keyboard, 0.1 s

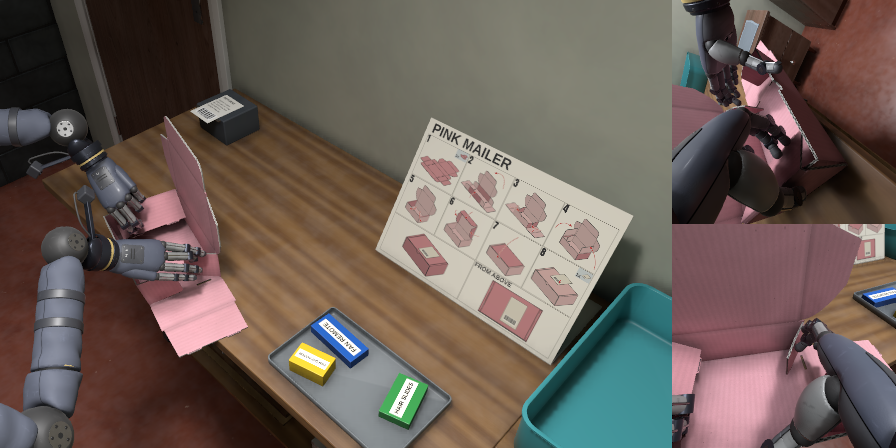R -355 913 904, -1 83 56, 100 -1 3, 96, tips 17 -34 108, 19 138 99, 11 115 115, -13 131 105, -31 125 83. L -436 911 1026, 27 93 26, -51 -9 86, 45, tips 16 -15 125, 23 -80 125, 6 -69 122, -10 -40 66, -21 -39 59. Base. Camera 1750, 0 67 74, 100 0 0

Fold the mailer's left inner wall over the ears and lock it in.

R> w1 e1 index 3 1 1 middle -1 3 -1 L> a1 w1 e1 j1 x14 ring 0 -1 0
